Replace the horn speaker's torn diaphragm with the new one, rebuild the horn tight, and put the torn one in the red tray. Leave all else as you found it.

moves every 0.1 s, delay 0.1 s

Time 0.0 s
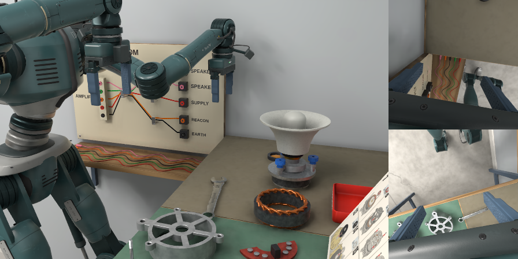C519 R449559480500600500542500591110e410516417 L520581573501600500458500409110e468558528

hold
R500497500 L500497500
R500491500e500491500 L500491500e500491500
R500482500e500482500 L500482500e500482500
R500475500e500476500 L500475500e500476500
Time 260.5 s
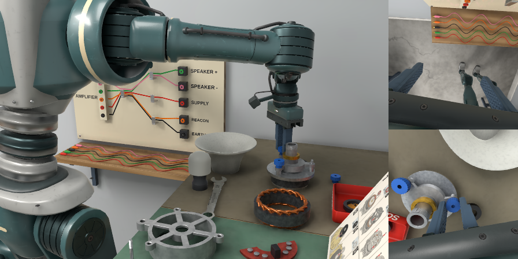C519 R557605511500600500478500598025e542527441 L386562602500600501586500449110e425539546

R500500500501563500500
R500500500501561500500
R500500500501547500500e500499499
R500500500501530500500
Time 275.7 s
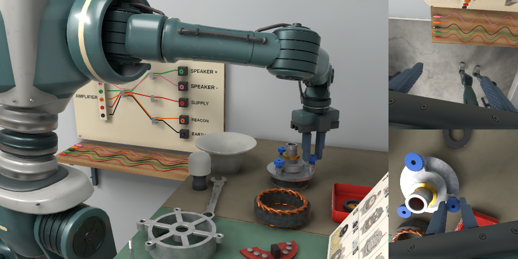C519 R573604494500600500598500519025e541527430 L386562602500600501586500449110e425539546

R499500500500563500500
R499500500500563500500
R499500500501564500500
R499500500501563500500
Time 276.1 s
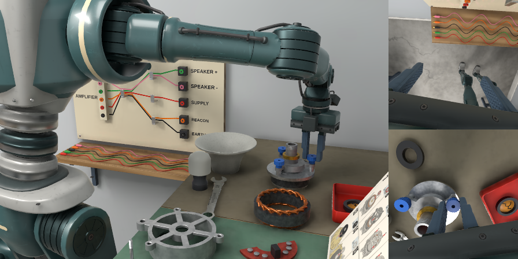C519 R573604494500600500576500435025e541527430 L386562602500600501586500449110e425539546

R499500500500562500500
R499500500500563500500e500498500
R499500500500564500500
R499500500501564500500
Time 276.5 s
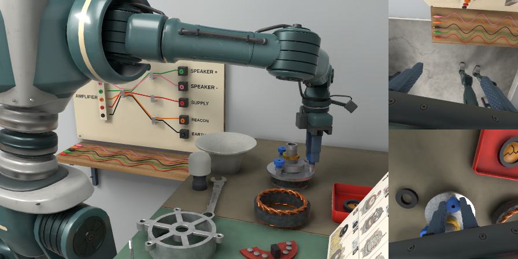C519 R573604494500600500497500400025e541527430 L386562602500600501586500449110e425539546

R499500500501563500500
R499500500501563501500
R499500500501564501500
R499500500500560500500e500498500
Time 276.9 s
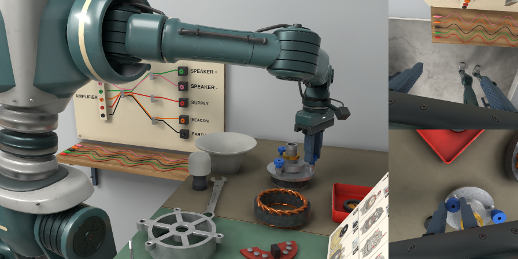C519 R573604494500600500420500440025e541528430 L386562602500600501586500449110e425539546

R499500500500538500500
hold
R499500500500503500500
hold
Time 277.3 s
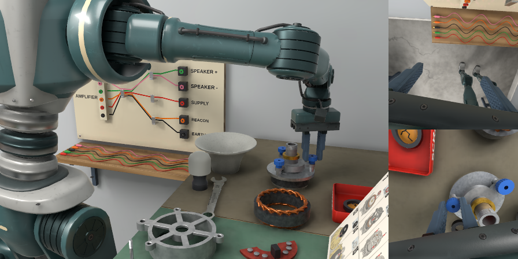C519 R573604494500600500400500493025e541527430 L386562602500600501586500449110e425539546

hold
R499500500500474500510
R499500500500449500508
R499500500500437500500
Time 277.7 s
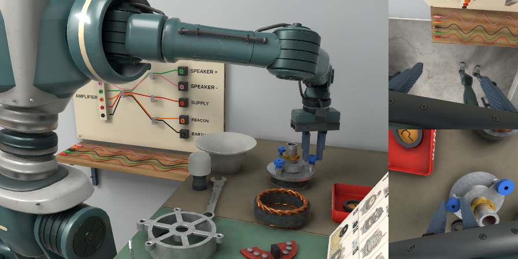C519 R573604494500600500401500483025e541527430 L386562602500600501586500449110e425539546

R501500500500437500500
R501500500500437500500
R500500500500437500500e501497502
R500500500500437500500
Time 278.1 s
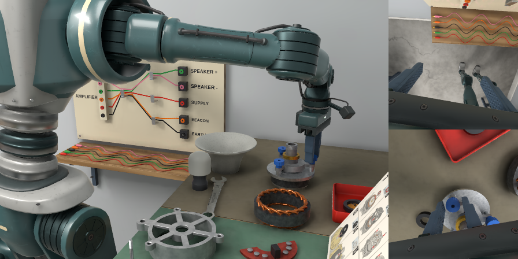C519 R572604494500600500452500412033e541528429 L386562602500600501586500449110e425539546

R500500500500437500500
R500500500500437499500
R500500500500437499500
R500500500500438500500
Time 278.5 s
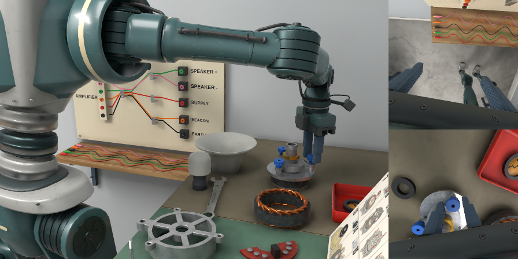C519 R572605494500600500540500408033e541527430 L386562602500600501586500449110e425539546

R500500500500438500500
R500500500500437500500
R500500500500436500500e501497502
R500500500499436500500
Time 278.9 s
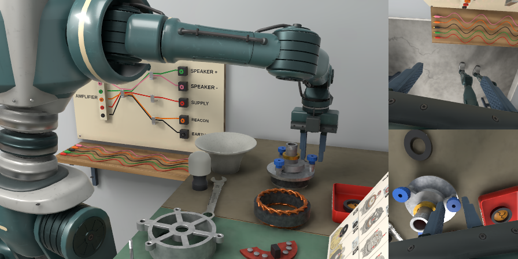C519 R572604494500600500596500473033e541528429 L386562602500600501586500449110e425539546

R500499501500436500500
R500500500500437500500
R500500499500438500500
R500500499500437500500
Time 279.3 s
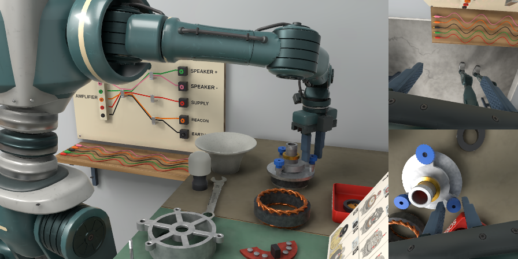C519 R572604494500600500581500559033e541527430 L386562602500600501586500449110e425539546

R500500500500437500500
R500500500500436500500
R500500500500437500500e501496502
R500500500499438500500
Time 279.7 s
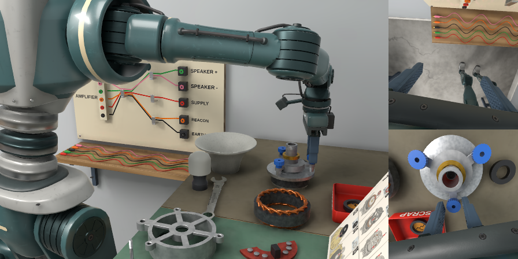C519 R572604494500600500504500600033e541527429 L386562602500600501586500449110e425539546

R501500501500446500487
R500501500500486500500
R500500500500533500500
R500500500500558500500
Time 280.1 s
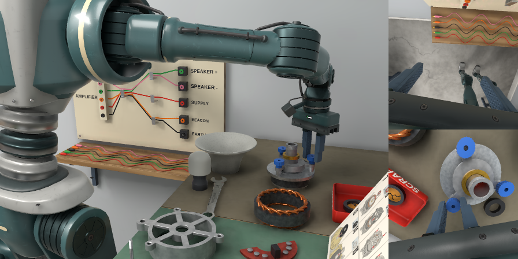C519 R572604494500600500444500583025e541527430 L385562602500600501586500449110e425539546

R500500500500563500500
R500500500500563500493
R500500500500563500504
R500500500500563500500
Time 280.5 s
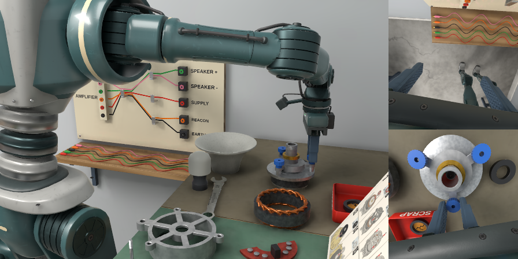C519 R572604494500600500526500597025e541527430 L385562602500600501586500449110e425539546

R500500500500563500500e500498500
R500500500500564500500
R500500500500563500500
R500500500500563500500
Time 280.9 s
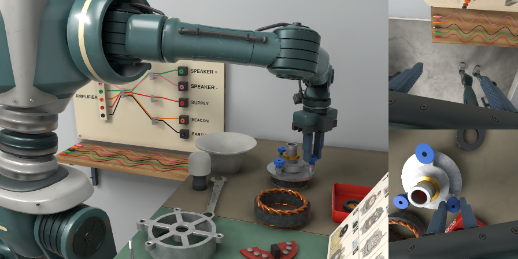C519 R572604494500600500592500540025e541527430 L386562602500600501586500449110e425539546

R499500499500564500500
R499500499500564500500
R499500499500563500500e500496499
R499500500500563500500
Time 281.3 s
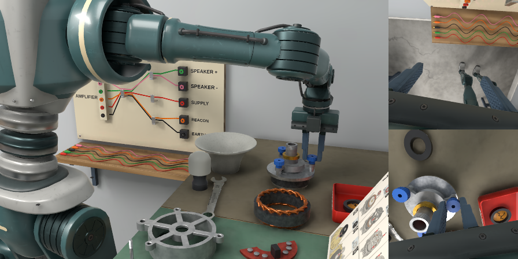C519 R573604494500600500588500453025e541528430 L386562602500600501586500449110e425539546

R499500500500563500500
R499500500500563500500
R499500500500562500500
R499500500500563500500
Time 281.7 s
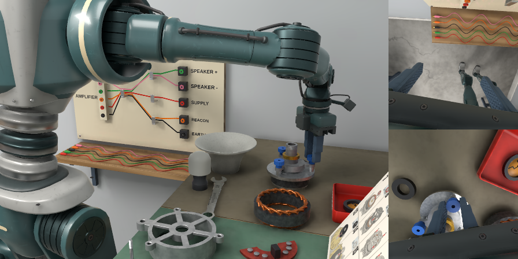C519 R573605494500600500519500402025e541527430 L386562602500600501586500449110e425539546

R499500500500563500500
R499500500500563500500
R499500500500564500500
R499500500501563500500e501497501
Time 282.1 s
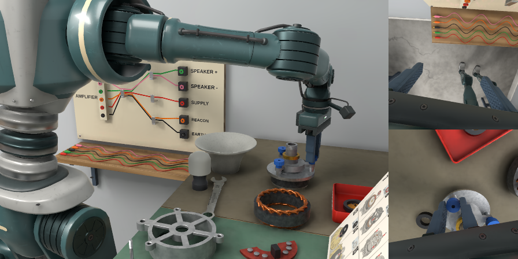C519 R573605494500600500434500425025e541528430 L386562602500600501586500449110e425539546

R499500500501559500500
R499500500500538500500
R499500500500515500500
hold
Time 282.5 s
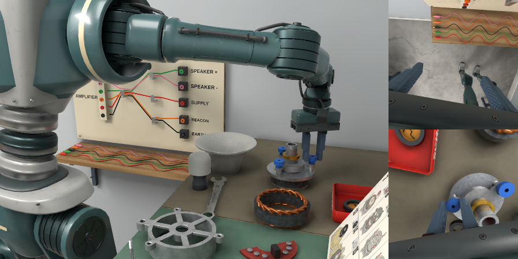C519 R573605494500600500400500491025e541527430 L386562602500600501586500449110e425539546

hold
R499500500500475500510
R499500500500450500508
R499500500500438500500
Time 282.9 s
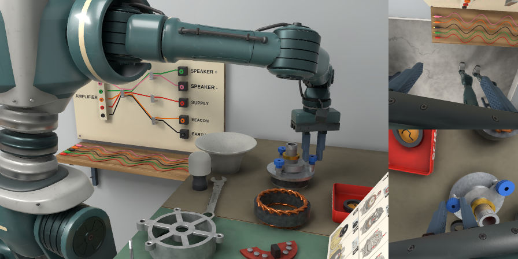C519 R572605494500600500402500482025e541527430 L386562602500600501586500449110e425539546

R501500500500437500500
R501500500500436500500
R500500500500437500500
R500500500500437500500
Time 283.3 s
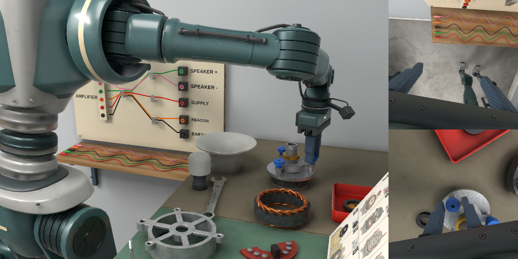C519 R572605494500600500452500412033e541528430 L386562602500600501586500449110e425539546

R500500500500437500500e500498500
R500500500500437500500
R500500501500437500500
R500500500500437500500
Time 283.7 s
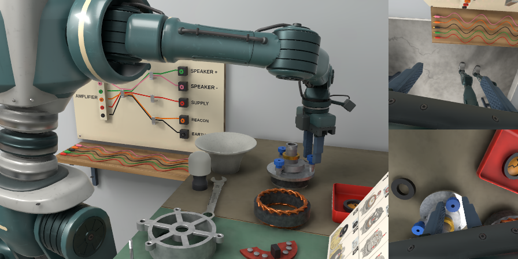C519 R572605494500600500539500408033e541527430 L386562602500600501586500449110e425539546

R500500500500437500500
R500500500500436500500e500498500
R500500500500436500500
R500500500500438500500
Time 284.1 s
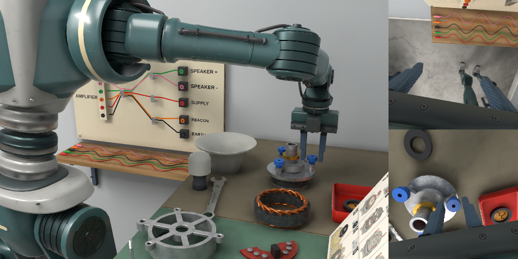C519 R572605494500600500597500474033e541527430 L386562602500600501586500449110e425539546

R500500500500437500500
R500500500500437500500
R500500500500436500500
R500500500500437500500e501498502
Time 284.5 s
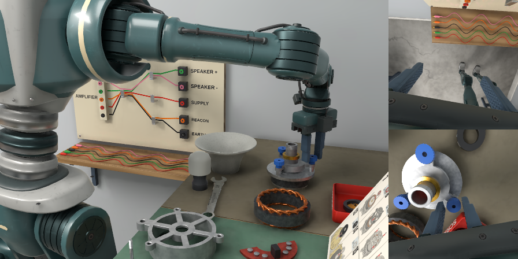C519 R572605494500600500581500559033e541527430 L386562602500600501586500449110e425539546

R501500500500436500500
R501500500500437500500
R500500500500437500500
R500500500500437500500
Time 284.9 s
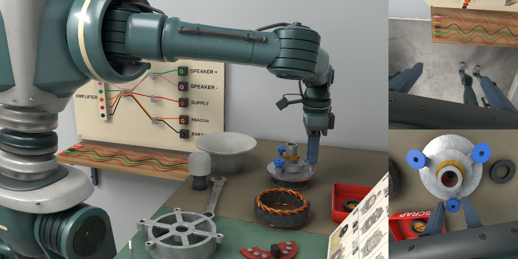C519 R572605494500600500504500600033e541527430 L386562602500600501586500449110e425539546

R500500500500445500487
R500500500500486500500
R500500500500532500500
R500500500500558500500e501498502
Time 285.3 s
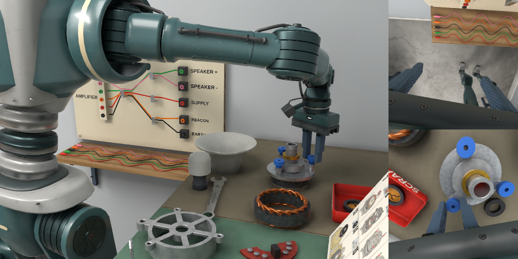C519 R572605494500600500444500583025e541527430 L386562602500600501586500449110e425539546

R500500500500563500500
R500500500500563500494
R500500500500563500500
R500500500500563500500
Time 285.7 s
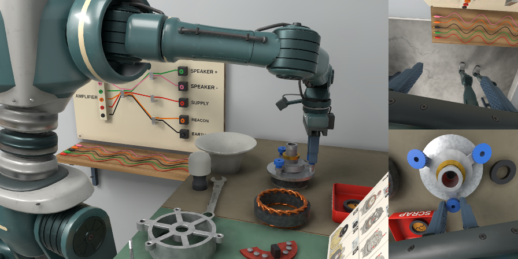C519 R572605494500600500526500597025e541527430 L386562602500600501586500449110e425539546

R500500500500564500500
R500500500500563500500e500497500
R500500500500564500500
R500500500500563500500
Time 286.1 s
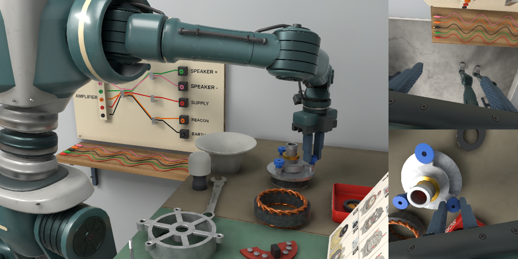C519 R572605494500600500592500540025e541527430 L386562602500600501586500449110e425539546

R499500500500562500500
R499500500501563500500
R499500500501563500500
R499500500500564500500
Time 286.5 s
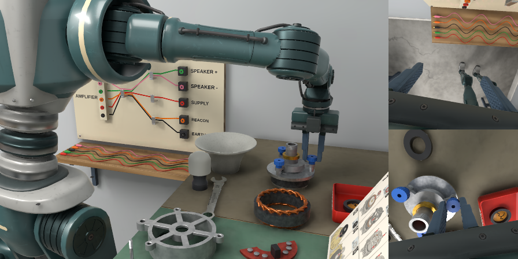C519 R573605494500600500589500454025e541527430 L386562602500600501586500449110e425539546

R499500500500564500500e500499500
R499500500500564500500
R499500500500563500500
R499500500500564501500
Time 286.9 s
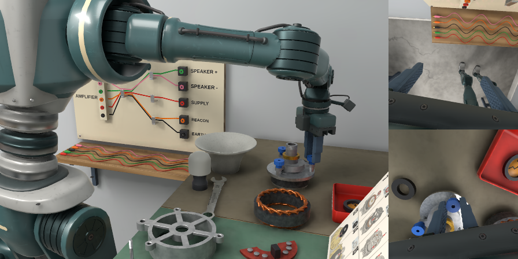C519 R573605494500600500519500402025e541527430 L386562602500600501586500449110e425539546

R499500500500562501500e500497500
R499500500501563500500
R499500500500563500500
R499500500500563500500
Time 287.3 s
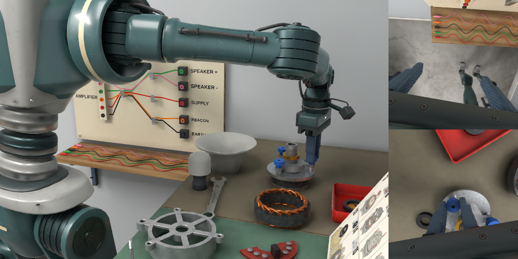C519 R573605494500600500434500425025e541527430 L386562602500600501586500449110e425539546

R499500500500559500500
R499500500500538500500
hold
hold
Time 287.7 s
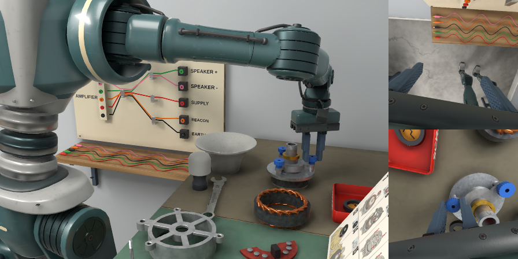C519 R573605494500600500400500491025e541528430 L386562602500600501586500449110e425539546

R499500500501500500500
hold
hold
R499500500500475500510
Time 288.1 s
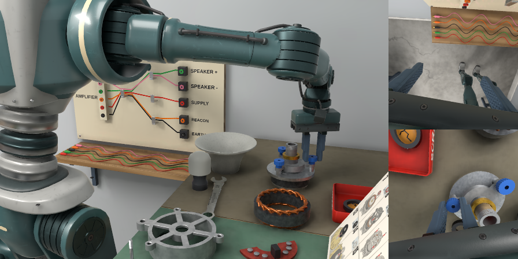C519 R573605494500600500400500494025e541528429 L386562602500600501586500449110e425539546

R499500500500450500508
R500500500500437500500
R501500500500436500500e500496500
R501500500500436500500
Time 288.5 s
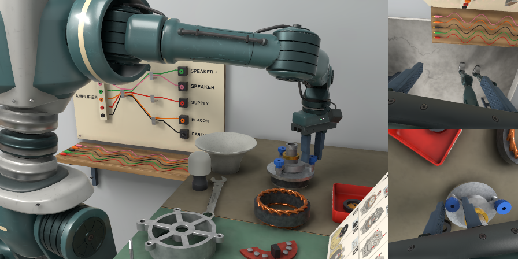C519 R572605494499600500419500442033e541528429 L385562602500600501586500449110e425539546

R501499501500437499500
R500500500500437499500
R500500500500437500500
R500500499500437500500
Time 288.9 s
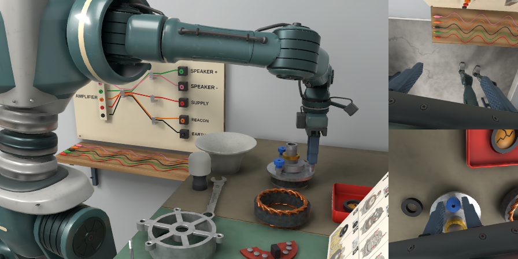C519 R572605494500600500496500400033e541527430 L385562602500600501586500449110e425539546

R500500500500437500500
R500500500500437500500
R500500500500438500500
R500500500500437500500e500496500
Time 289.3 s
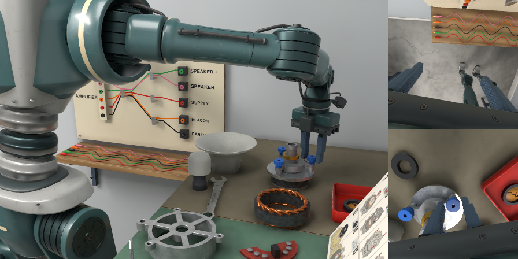C519 R572605494500600500575500434033e541528430 L386562602500600501586500449110e425539546

R500500500500437500500
R500500501500436500500
R500501500500437500500
R500500500500438500500
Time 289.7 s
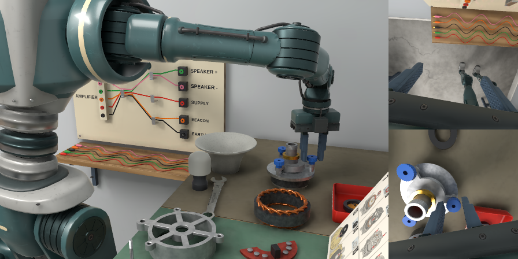C519 R572605494499600500598501519033e541527430 L385562602500600501586500449110e425539546

R500500499500436499500
R500500500500436500500
R500500500500437500500
R500500500500438500500e501497502
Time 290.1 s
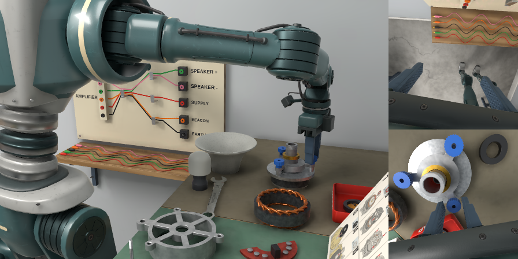C519 R572605494500600500546500589033e541528430 L385562602500600501586500449110e425539546

R500500500500437500500
R500499501500437500500
R500500500500440500500
R500500500500462500500
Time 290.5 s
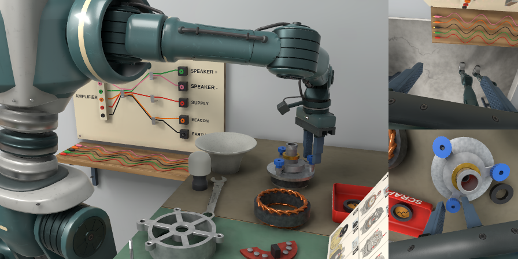C519 R572605494500600500460500592033e541527430 L385562602500600501586500449110e425539546

R500500499499486500500
hold
R500500500500500500500
hold
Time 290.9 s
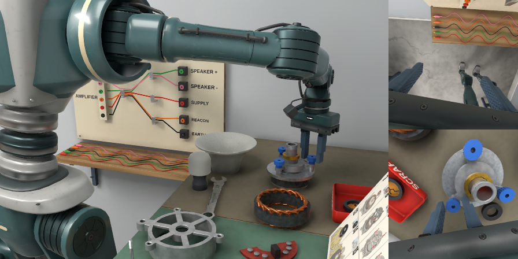C519 R572605494500600500432500573033e541527430 L386562602500600501586500449110e425539546

R500500500500504500488
R500500500500525500500
R500501500500548500500
R500501500500560500500
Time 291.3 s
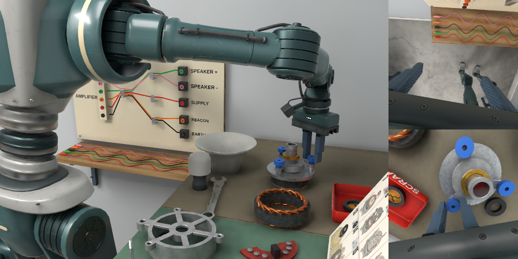C519 R572605494500600500450500587025e541527430 L386562602500600501586500449110e425539546

R500501500500563500500
R500501500500563500493e500497500
R500501500500562500504
R500501500500562500500
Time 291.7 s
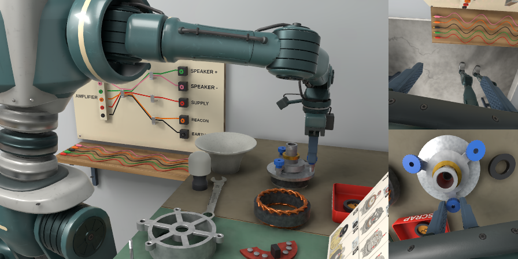C519 R572605494499600500536500593025e541527430 L385562602500600501586500449110e425539546

R500501500500563500500
R500501500500563500500
R500501499500560500500
R500501499500547500500
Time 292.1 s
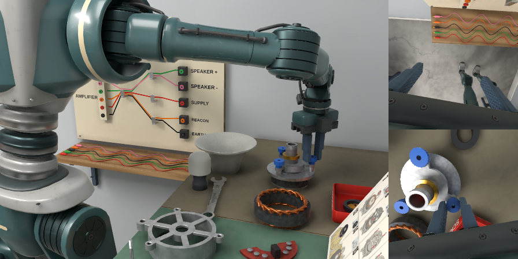C519 R572605494499600500595501531025e541527430 L385562602500600501586500449110e425539546

R500501499500531500500
R499501499500522500500
R499501499500521500500
R499500499500521500500
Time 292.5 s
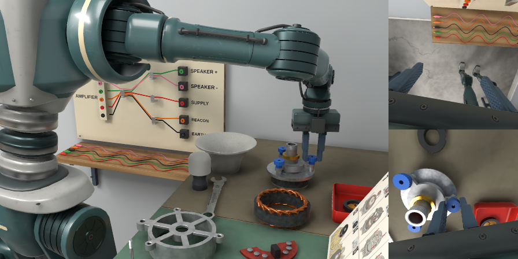C519 R573605494499600500599501486025e541528430 L386562602500600501586500449110e425539546

R499500499500524500500
R499501499500537500500e501496501
R499501499500552500500
R499501499500561500500
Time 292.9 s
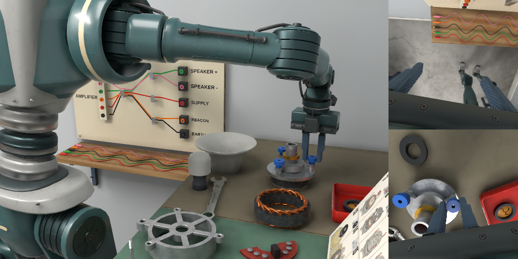C519 R573605494500600500583500445025e541527430 L386562602500600501586500449110e425539546

R499501499500563500500
R499501500500562500500
R499501500500560501500
R499500500500546501500
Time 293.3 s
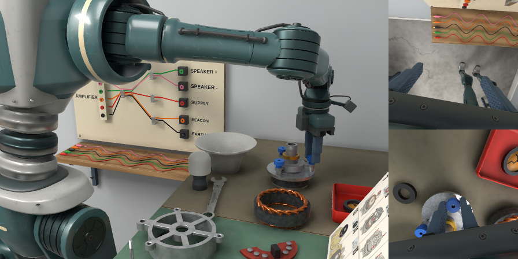C519 R573605494500600500510500400025e541527430 L386562602500600501586500449110e425539546

R499500500500530501500
R499500500500521500500
R499500500500520500500
R499500500500519500500
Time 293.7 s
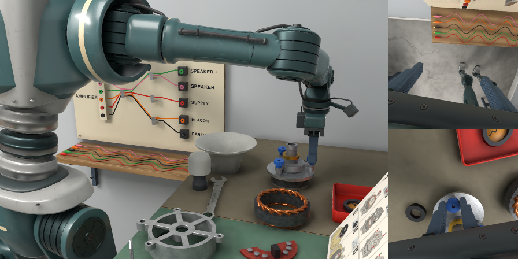C519 R573605494500600500467500406025e541528430 L386562602500600501586500449110e425539546

R499501500500518501500
R499501500500514501500
R500501500500510500500
R500500500500497500500
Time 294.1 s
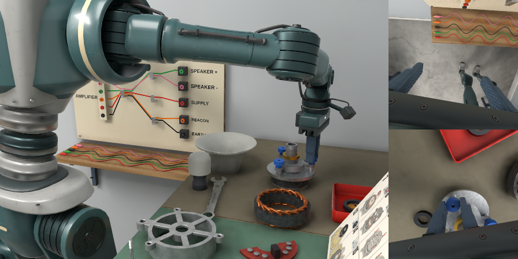C519 R572605494500600500447500415025e541528430 L385562602500600501586500449110e425539546

hold
hold
hold
hold
R501500500500500500510
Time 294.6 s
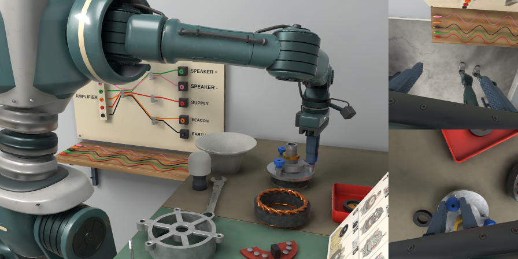C519 R572605494500600500450500414024e541528430 L385562602500600501586500449110e425539546

hold
R500500500
hold
R500496500500498500500
R500483500500491500500
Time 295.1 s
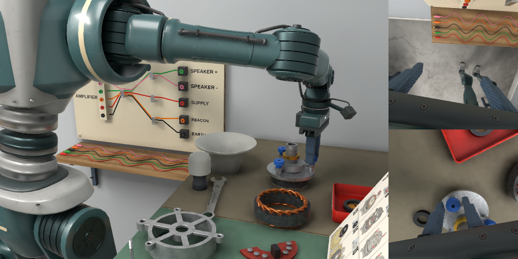C519 R572605494500600500450500414034e541528430 L386562602500600501586500449110e425539546

R500472505500484500533
R500470517500479499500
R499479530500476500500
R500496541500475500500
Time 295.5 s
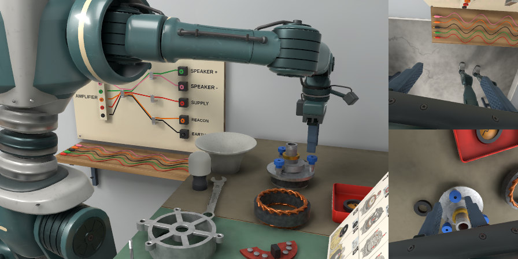C519 R572596497500600500467500405048e542526430 L385562602500600501586500449110e425539546

R500511545500475500500
R499520546499475500500
R499524542500475500500
R499533534500475499500
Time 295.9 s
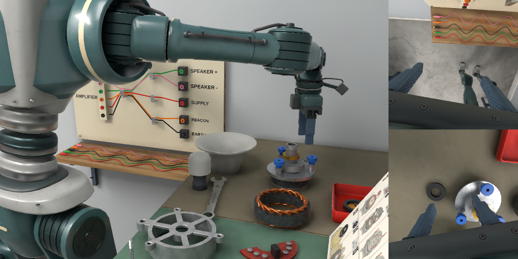C519 R572598515499600500503500400067e542529448 L386562602500600501586500449110e425539546

R500540523500475499500
R501540511500475499500
R501534504501478500500
R500519500501487500500
